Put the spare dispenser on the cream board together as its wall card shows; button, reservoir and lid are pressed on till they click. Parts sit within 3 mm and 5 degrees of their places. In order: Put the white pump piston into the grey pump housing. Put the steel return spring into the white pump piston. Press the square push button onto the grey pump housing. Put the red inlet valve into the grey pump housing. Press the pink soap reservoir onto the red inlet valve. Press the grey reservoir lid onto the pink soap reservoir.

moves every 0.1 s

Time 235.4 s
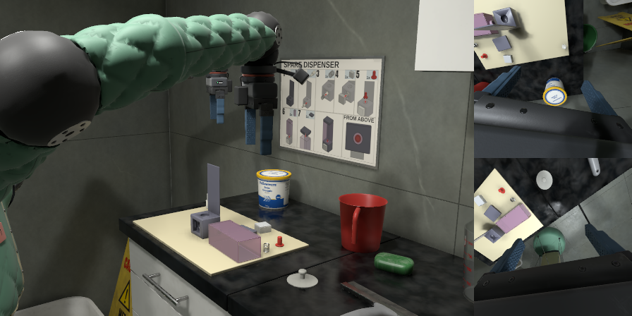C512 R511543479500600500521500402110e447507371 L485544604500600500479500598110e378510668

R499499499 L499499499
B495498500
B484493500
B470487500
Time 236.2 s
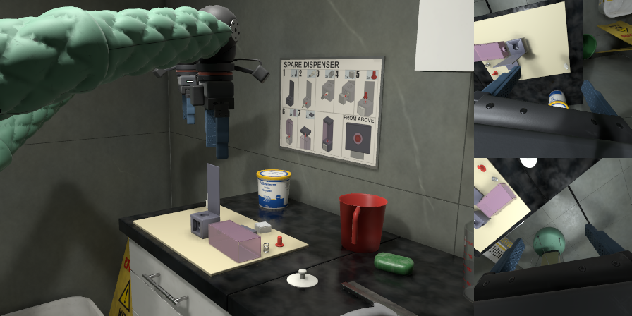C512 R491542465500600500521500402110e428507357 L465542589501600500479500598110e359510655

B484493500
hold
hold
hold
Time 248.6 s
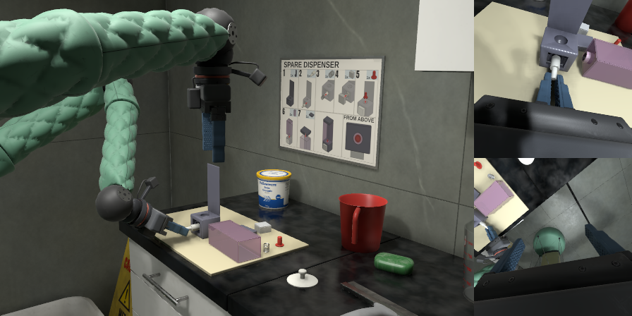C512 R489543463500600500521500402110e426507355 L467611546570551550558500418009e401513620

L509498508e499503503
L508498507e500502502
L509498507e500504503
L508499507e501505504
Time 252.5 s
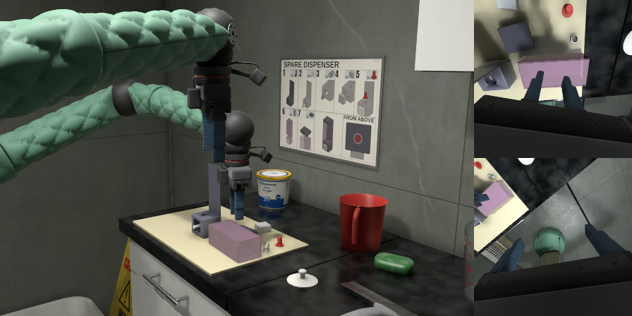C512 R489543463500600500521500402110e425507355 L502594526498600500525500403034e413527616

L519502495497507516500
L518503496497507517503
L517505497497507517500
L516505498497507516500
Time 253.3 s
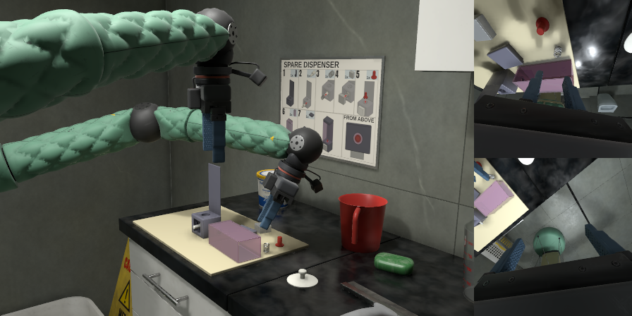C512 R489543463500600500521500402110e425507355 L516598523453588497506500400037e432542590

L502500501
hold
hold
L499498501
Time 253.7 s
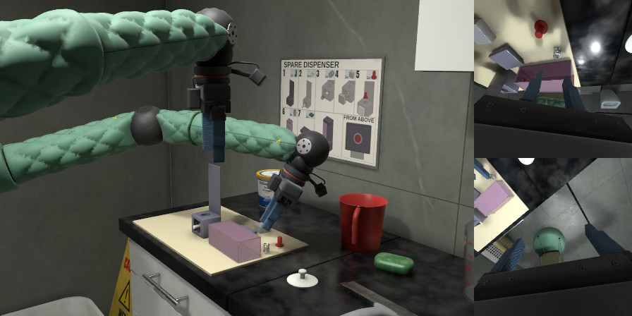C512 R489543463500600500521500402110e425507355 L517599523450587498504500400037e433544587

L499500501
L499508500
L499516500
L499521500499500501500
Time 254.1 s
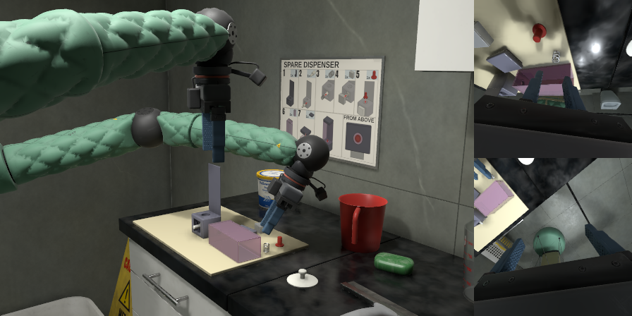C512 R489543463500600500521500402110e425507355 L517602523450587499504501400037e434546587

L499520501
L498519501500500500500
L498513500
L498507500
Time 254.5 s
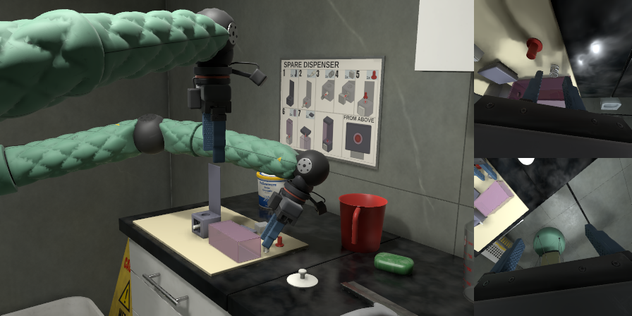C512 R489543463500600500521500402110e425507355 L517611523450586498504500400037e435550588

hold
hold
hold
L499499501500500500473
hold
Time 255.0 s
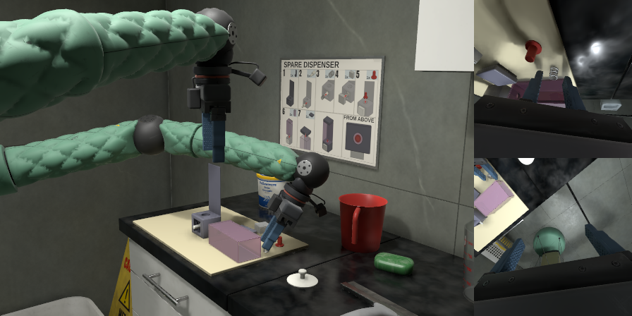C512 R489543463500600500521500402110e425507355 L517611523450586498504500400037e435550588

hold
hold
hold
hold
L498492501500500498495
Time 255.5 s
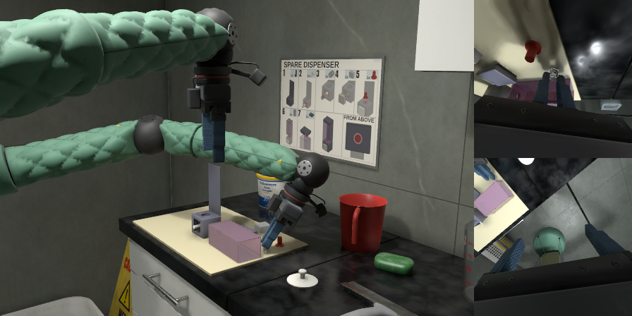C512 R489543463500600500521500402110e425507355 L517611523450586498504500400014e435550588

L498481501500499496500
L497475501500497492500
L495479502500495486500
L494486503501494483500
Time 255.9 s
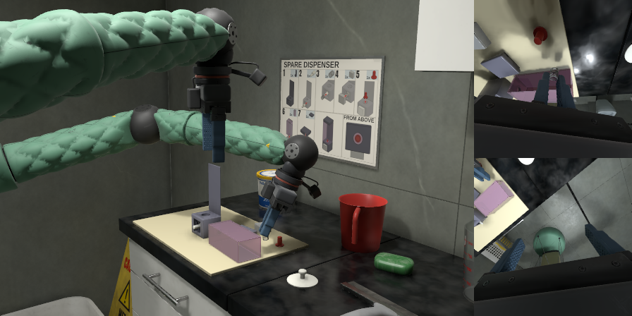C512 R489543463500600500521500402110e425507355 L516603524464593497509500400014e431544594

L495490503502493482500e486483520
L494492502502493481500e485481519
L492491503502494481500e484483520
L487490504503495482500
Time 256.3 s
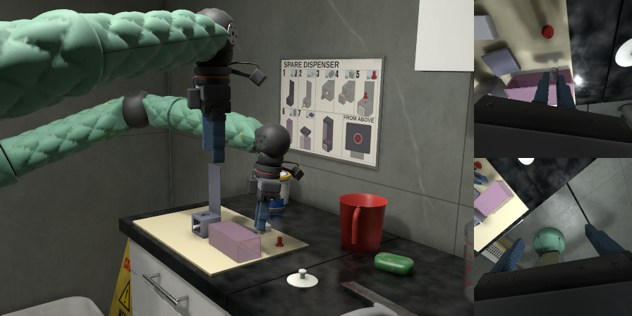C512 R489543463500600500521500402110e425507355 L514600524490599498518500402014e422534605

L483489505504495482500
L479488505504495481500
L476487505504495481500
L473486505504496482500
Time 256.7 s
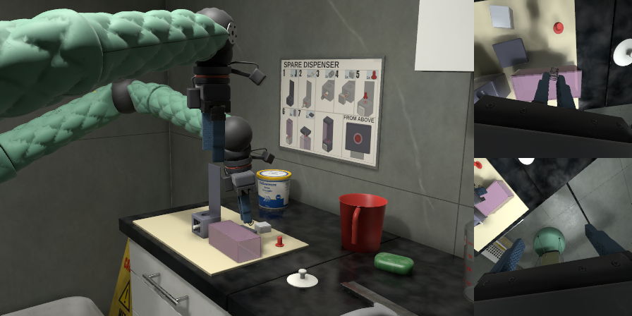C512 R489543463500600500521500402110e425507355 L505596526518598505525500403014e411523615

L469485506505496482500
L467486507505496482500
L465488507505497482500
L465491508506496482500e478480509
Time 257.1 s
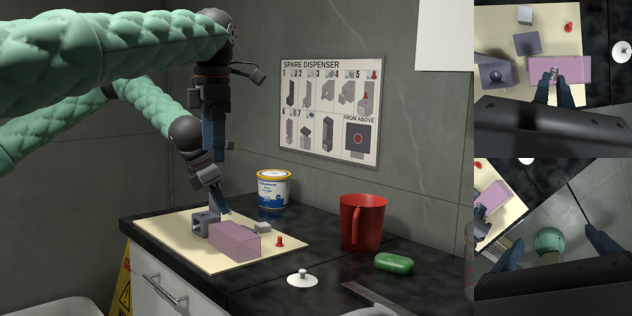C512 R489543463500600500521500402110e425507355 L491591529543589513530499405014e399513623

L466496511506495482500e482482505
L468503512506494483500
L470509514507493484500
L471516516507492485500
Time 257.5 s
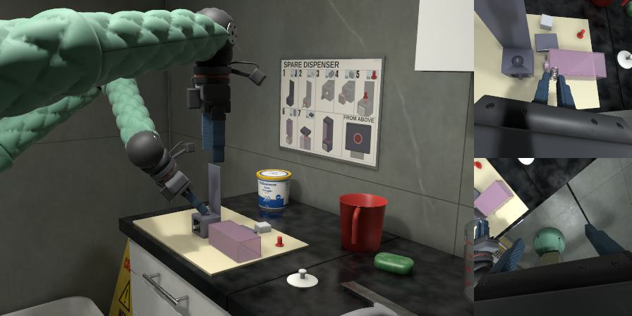C512 R489543463500600500521500402110e425507355 L478593534562574526539500408014e391506625

L473521518507491485500
L475527520508490485500e514506489
L478530520508490486500e521509485
L482528517507491489500e523512485
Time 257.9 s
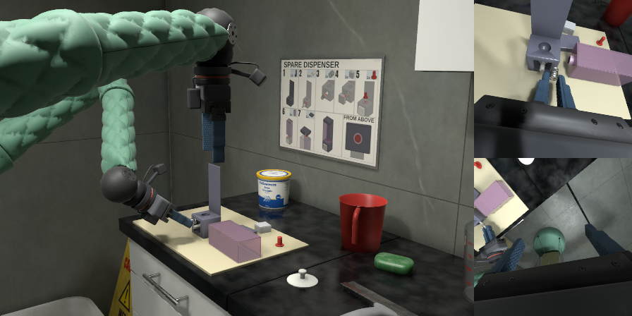C512 R489543463500600500521500402110e426507355 L468605542571556542551500414014e395507622

L486522514505493492500e520512488
L491514510503495495500e515511492
L495506505e509508496
Le505505498
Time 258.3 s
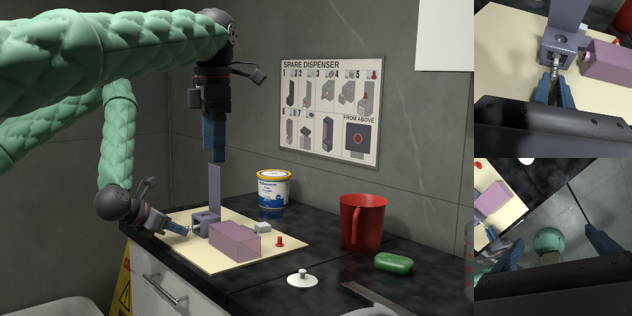C512 R489543463500600500521500402110e426507355 L466611545572550548556499417014e400510619

hold
L499498500
hold
hold
L502498502501499500500
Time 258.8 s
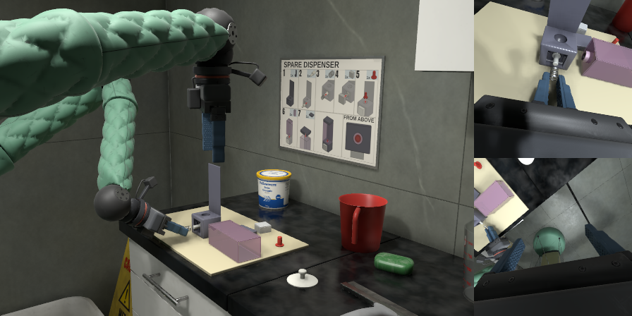C512 R489543463500600500521500402110e426507355 L466610545572550548556500417014e400510619

L504498504
L506498505
L507498506
L507499506
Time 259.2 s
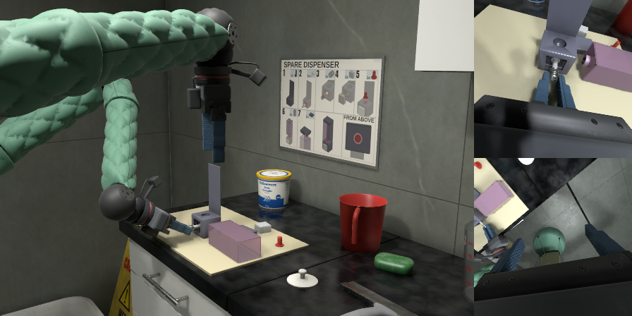C512 R489543463500600500521500402110e426507355 L469610547571550549557500418014e400511619

L507499507
L508499507
L507498506
L503498503
